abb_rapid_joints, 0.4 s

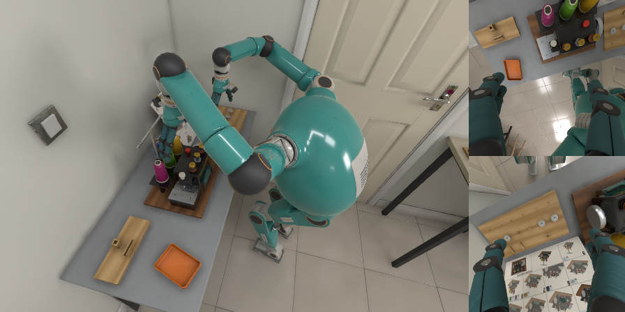R joints 132 38 -71 94 108 -97 -3, 439 38 249, 0 0 -100, 0 100 0, 126, tips 0 -75 146, 12 74 147, -12 74 147. L joints 72 137 -17 103 -44 110 -72, 303 421 406, 0 0 -100, 0 -100 0, 126, tips 0 75 145, 12 -74 147, -12 -74 147. Torso joints 369. Base. Camera -93 762 918, 35 -56 -75, -83 -56 4
T_ROB_R: MoveAbsJ [132.5,37.9,-71.3,94.0,108.4,-97.1,-2.5], vmax, fine, tool0;
T_ROB_R: g_MoveTo 126.1;
T_ROB_R: Set_thumb [0.0,-74.9,145.6];
T_ROB_R: Set_index [11.5,73.6,146.8];
T_ROB_R: Set_middle [-11.5,73.6,146.8];
T_ROB_L: MoveAbsJ [71.6,137.3,-16.7,103.5,-43.7,109.9,-72.3], vmax, fine, tool0;
T_ROB_L: g_MoveTo 126.1;
T_ROB_L: Set_thumb [0.0,75.1,145.4];
T_ROB_L: Set_index [11.5,-74.1,146.5];
T_ROB_L: Set_middle [-11.5,-74.1,146.5];
Set_torso [368.7];
Set_base [0.0,0.0,0.0];

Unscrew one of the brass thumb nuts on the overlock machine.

T_ROB_R: MoveAbsJ [132.5,37.9,-71.3,94.1,108.4,-97.1,-2.4], vmax, fine, tool0;
T_ROB_L: MoveAbsJ [71.9,137.4,-16.9,103.5,-43.7,109.9,-72.3], vmax, fine, tool0;
Set_base [-25.4,42.1,5.5];
